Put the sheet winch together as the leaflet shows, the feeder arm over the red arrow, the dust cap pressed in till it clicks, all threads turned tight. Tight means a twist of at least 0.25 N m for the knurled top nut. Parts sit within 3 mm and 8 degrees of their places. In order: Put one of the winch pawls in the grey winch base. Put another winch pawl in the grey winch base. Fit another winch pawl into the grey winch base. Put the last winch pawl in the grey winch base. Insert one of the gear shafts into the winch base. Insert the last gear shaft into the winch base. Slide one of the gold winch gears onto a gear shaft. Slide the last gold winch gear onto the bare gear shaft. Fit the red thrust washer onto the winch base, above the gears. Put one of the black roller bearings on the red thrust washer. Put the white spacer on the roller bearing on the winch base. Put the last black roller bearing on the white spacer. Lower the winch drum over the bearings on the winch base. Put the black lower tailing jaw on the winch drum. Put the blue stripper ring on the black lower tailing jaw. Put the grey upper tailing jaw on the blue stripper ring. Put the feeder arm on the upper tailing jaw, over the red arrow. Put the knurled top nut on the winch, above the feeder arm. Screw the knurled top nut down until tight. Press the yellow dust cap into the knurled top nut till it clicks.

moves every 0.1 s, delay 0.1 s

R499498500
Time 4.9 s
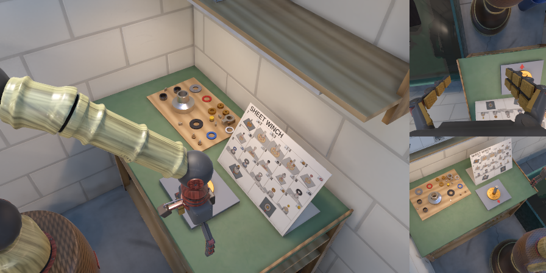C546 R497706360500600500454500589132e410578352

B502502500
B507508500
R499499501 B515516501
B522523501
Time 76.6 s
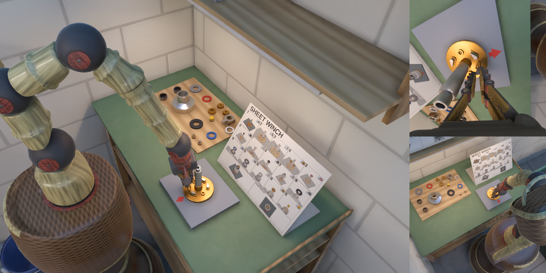C546 R485756440505597522404511474008e431597417

R499503498
R500503499
R500503499
R499502498
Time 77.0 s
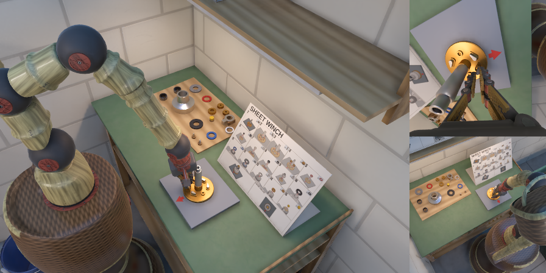C546 R485757440506597522404512474008e432598417

R499500497
R499499496
R499500497497500500500
R498501500491500500500
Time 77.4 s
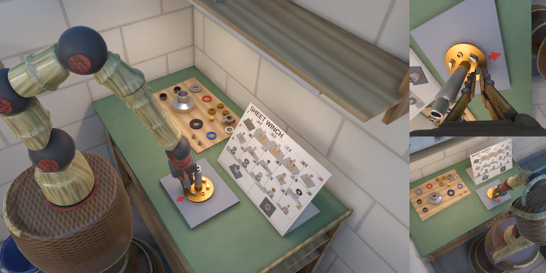C546 R486758439506597522404512474008e432599416

R498502502486500501500
R498503503486500501500
R499503503489500502500
R499502501
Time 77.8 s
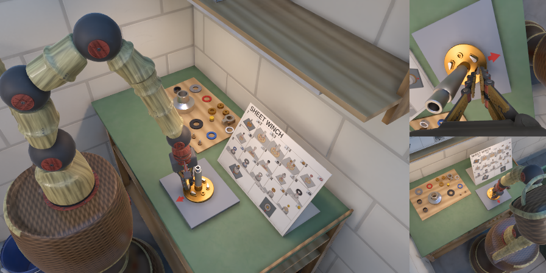C546 R486759440506600502404506472008e441594426

hold
hold
R499501499500500501510
R499501500500500501506
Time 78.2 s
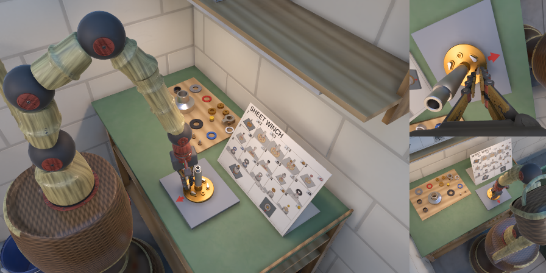C546 R486759440505600501404506472008e441595427

hold
hold
hold
hold
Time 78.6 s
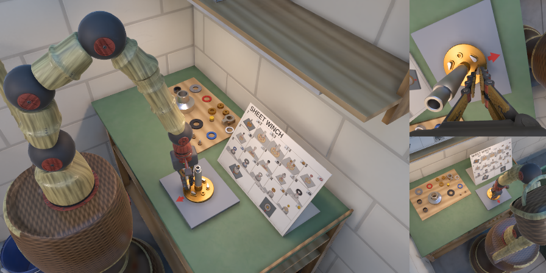C546 R485760440505600501404505472012e442595427

hold
hold
R499498499
hold
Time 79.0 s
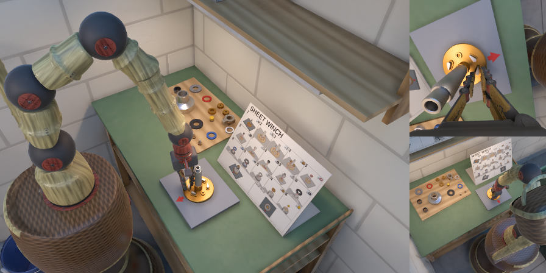C546 R485760440505600501404505472014e442595427

hold
hold
R500486501
R500476505500501500510
R501474523500503500500
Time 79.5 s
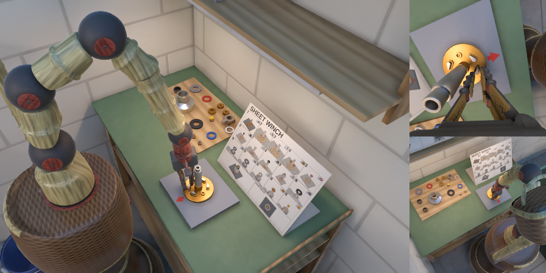C546 R486757441505600501404505472014e438592426

R500482542500506501500
R503488554500507502500
R503492557500507502500
R503493558501507501500
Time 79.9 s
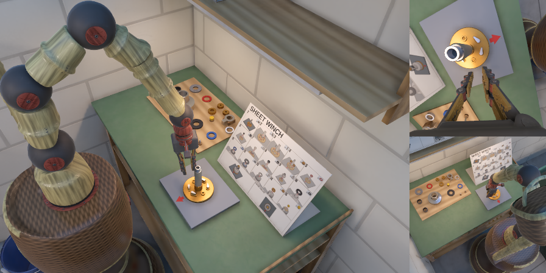C546 R487750458504600500402503480024e436591435

R501493557501508501500
R502493557501508501500
R502493557502507502500
R503494557502507502500
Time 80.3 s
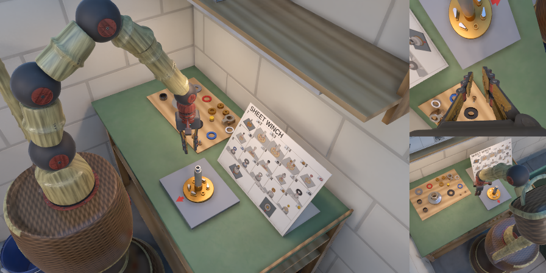C546 R488748483503600499400503491024e437594447

R503494556501508501500
R503498555501508501500
R502502550501507501500
R501512532
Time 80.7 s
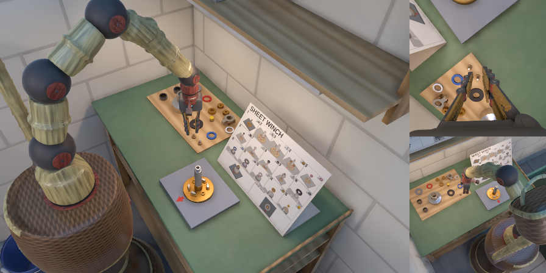C546 R489747506501600499400501502024e439600459

R500519512
R500515500
hold
R500498499
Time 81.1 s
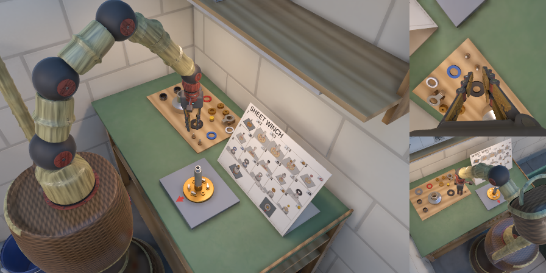C546 R490753512500600499400500504024e441604463

hold
hold
hold
hold
hold
